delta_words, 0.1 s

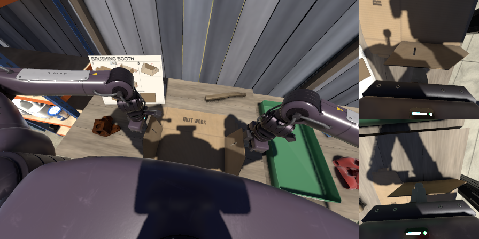R 301 534 175, 0 100 0, -17 0 -99, 0. L -170 536 256, 0 100 0, -17 0 -98, 0. Base. Camera 680, 0 87 50, 100 0 0

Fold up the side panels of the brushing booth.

R left 49 away 7 tipaway 0 open 1 L right 49 near 9 tipaway 0 B500500500
